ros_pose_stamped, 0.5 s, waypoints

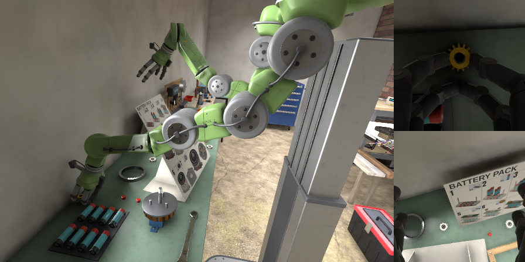R 603 -339 432, 55 -15 -82, -26 -97 0, 126, tips 18 -74 147, 18 74 147, -18 74 147, -18 -74 147. L 688 121 20, 35 -3 -94, -7 -100 0, 18, tips 19 16 147, 18 -17 147, -18 -6 143, -18 6 143. Base. Camera 215 680 564, 12 -93 -36, -99 -15 8
right_pose: {position: {x: 0.6027, y: -0.3394, z: 0.4324}, orientation: {x: 0.946, y: -0.125, z: 0.298, w: 0.040}}
right_gripper: {position: 0.1261}
right_thumb: {thumb_x: 0.0184, thumb_y: -0.0739, thumb_z: 0.1467}
right_index: {index_x: 0.0184, index_y: 0.0737, index_z: 0.1467}
right_middle: {middle_x: -0.0184, middle_y: 0.0737, middle_z: 0.1467}
right_ring: {ring_x: -0.0184, ring_y: -0.0737, ring_z: 0.1467}
left_pose: {position: {x: 0.6876, y: 0.1212, z: 0.0200}, orientation: {x: 0.983, y: -0.036, z: 0.177, w: 0.007}}
left_gripper: {position: 0.0179}
left_thumb: {thumb_x: 0.0190, thumb_y: 0.0164, thumb_z: 0.1469}
left_index: {index_x: 0.0184, index_y: -0.0175, index_z: 0.1471}
left_middle: {middle_x: -0.0184, middle_y: -0.0063, middle_z: 0.1428}
left_ring: {ring_x: -0.0184, ring_y: 0.0063, ring_z: 0.1429}
base: {forward: 0.0000, left: 0.0000, turn_left: 0.000}

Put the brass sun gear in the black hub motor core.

right_pose: {position: {x: 0.6032, y: -0.3391, z: 0.4322}, orientation: {x: 0.946, y: -0.125, z: 0.298, w: 0.040}}
right_index: {index_x: 0.0184, index_y: 0.0736, index_z: 0.1467}
right_middle: {middle_x: -0.0184, middle_y: 0.0736, middle_z: 0.1467}
right_ring: {ring_x: -0.0184, ring_y: -0.0736, ring_z: 0.1467}
left_pose: {position: {x: 0.6652, y: 0.1121, z: 0.0681}, orientation: {x: 0.984, y: -0.031, z: 0.174, w: 0.006}}
left_gripper: {position: 0.0030}
left_thumb: {thumb_x: 0.0184, thumb_y: 0.0095, thumb_z: 0.1448}
left_index: {index_x: 0.0184, index_y: -0.0067, index_z: 0.1439}
left_middle: {middle_x: -0.0184, middle_y: -0.0095, middle_z: 0.1445}
left_ring: {ring_x: -0.0184, ring_y: 0.0094, ring_z: 0.1445}
base: {forward: 0.0001, left: 0.0000, turn_left: 0.000}
